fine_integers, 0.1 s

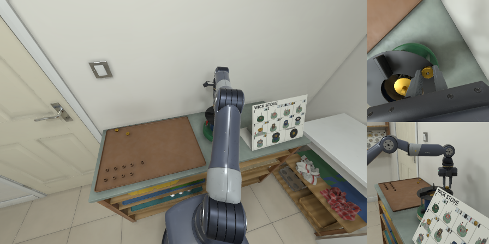R 651 -272 188, -1 0 -100, 93 -37 -1, 24. Base. Head -16 45. Camera 20 130 747, 68 -19 -71, -27 -96 0
65110,-27249,18829,-26004,-17557,119,2437,0,0,0,-2743,7904

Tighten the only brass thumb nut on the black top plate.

65143,-27245,18845,-29465,-10776,156,0,-6,-17,-1,-2739,7904
